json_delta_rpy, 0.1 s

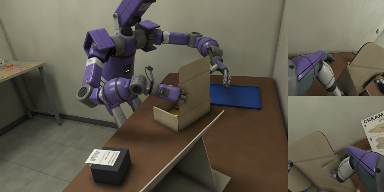R 604 -87 187, 1 85 -52, 100 -1 1, 3, tips 19 31 124, 22 48 125, 3 49 126, -12 50 120. L 620 115 186, 1 -85 -53, -100 -1 0, 96, tips 14 19 120, 21 -110 122, 4 -110 123, -13 -111 120. Base. Camera 1166 -745 611, -72 55 -43, 64 76 -11

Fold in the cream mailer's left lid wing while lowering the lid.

{"right": {"grip": 0.00}, "left": {"position": {"x": 1.0, "y": -3.5, "z": 2.3}}}
